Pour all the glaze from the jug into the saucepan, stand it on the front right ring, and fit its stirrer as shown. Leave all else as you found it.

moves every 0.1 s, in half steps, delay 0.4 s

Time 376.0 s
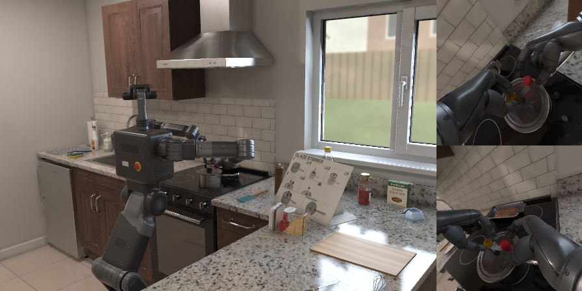C511 R496649855429547553560500580036t515521625i524572626m507572625r490540566l479539560e530602738 L482646863500600500420500441018t516469624i524437626m506437625r490458556l478458551e389592881

hold
hold
Lt497487496r500499500
hold
hold
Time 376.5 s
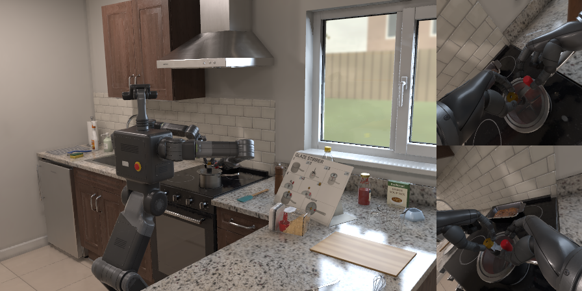C511 R496649855429547553560500580035t515522624i524572626m507572625r490540566l479539560e530602738 L482646863500600500420500441018t516469624i524437626m506437625r490458556l478458550e389592881

hold
Rt500502500
hold
hold
hold
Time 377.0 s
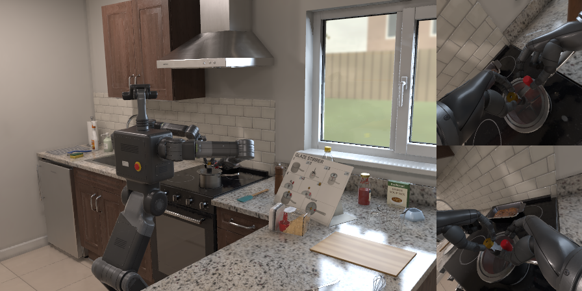C511 R496649855429547553560500580035t515522624i524572626m507572625r490540566l479539560e530602738 L482646863500600500420500441018t515469624i524437626m506437625r490457556l478458550e389592881

hold
L496498500500510500500
L496498500500518500500
L496498498500524500500
L496498498500524500500
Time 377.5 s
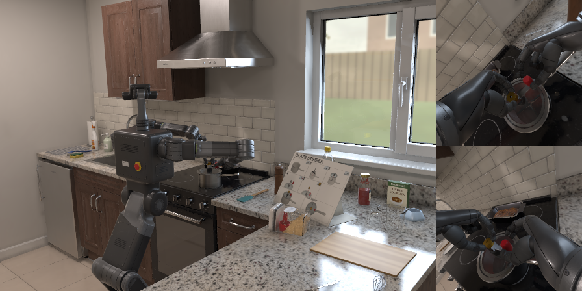C511 R496649855429547553560500580035t515522624i524572626m507572625r490540566l479539560e530602738 L482646863500600501420500441018t515469624i524437626m506437625r490457556l478458550e389592881

L498498500500524500500
L498498500498522500500
Rt501502500 L498498500498514500500
hold
hold
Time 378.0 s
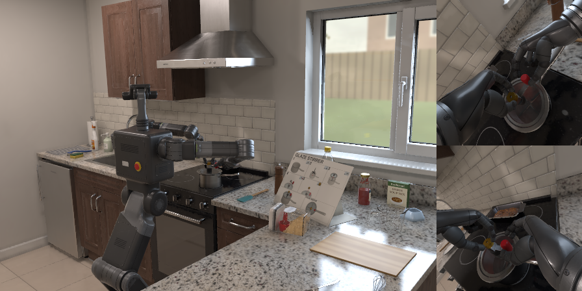C511 R496649855429547553560500580035t515522624i524572626m507572625r490540566l479539560e530602738 L482646863500600501411500455018t515469624i524437626m506437625r490457556l478458550e387593881

hold
Lt496487496
Rt500503499
hold
Rt500504499
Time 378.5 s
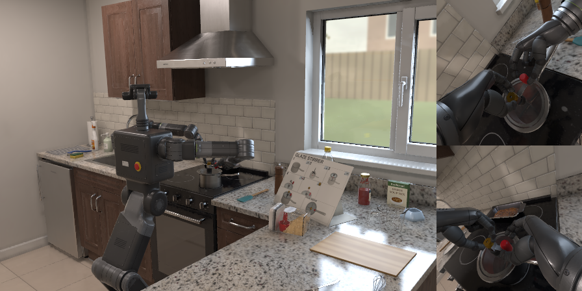C511 R496649855429547553560500580036t515521625i524572626m507572625r490540566l479539560e530602738 L482646863500600500408500462018t515469624i524437626m506437625r490457556l478458550e385594882

hold
hold
Rt500504500
hold
hold
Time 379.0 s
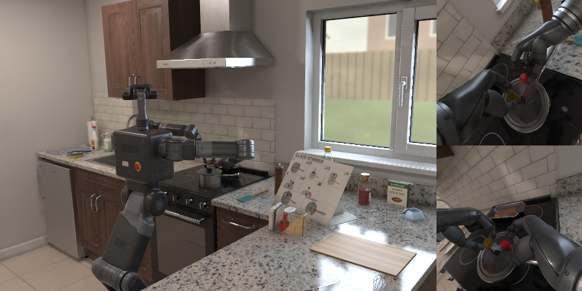C511 R496649855429547553560500580035t515522624i524572626m507572625r490540566l479539560e530602738 L482646863500600500408500462018t515469624i524437626m506437625r490457556l478458550e385594882

hold
hold
hold
hold
hold
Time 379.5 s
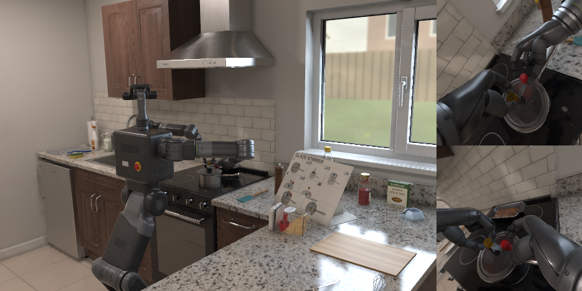C511 R496649855429547553560500580035t515522625i524572626m507572625r490540566l479539560e530602738 L482646863500600500408500462018t515469624i524437626m506437625r490457556l478458550e385594882

hold
hold
Rt500504499
hold
hold
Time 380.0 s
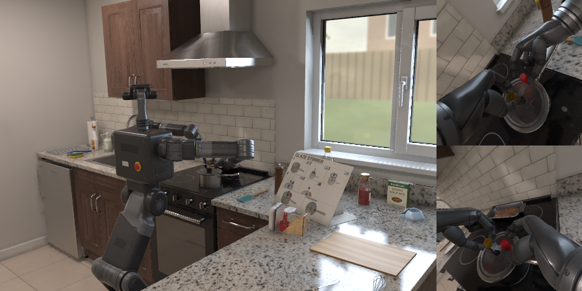C511 R496649855429547553560500580035t515522625i524572626m507572625r490540566l479539560e530602738 L482646863500600500408500462018t515469624i524437626m506437625r490457556l478458550e385594882

L496498498
L496498498500506500500
L496498498500514500500e492494502
L498498498500520500500
L498498498500524500500
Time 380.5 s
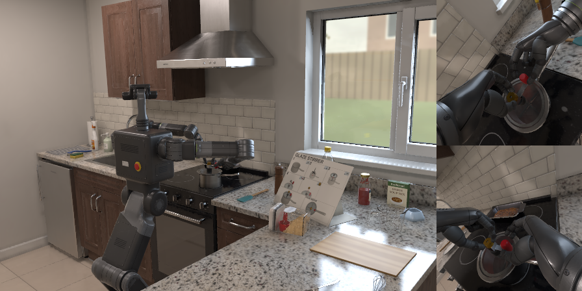C511 R496649855429547553560500580035t515522624i524572626m507572625r490540566l479539560e530602738 L482646863500600500408500462018t515469624i524437626m506437625r490457556l478458550e385594882

L496498498500524500500
L496498500500524498500
L496498500500520498500
Lt495488496m501506497
L498498498
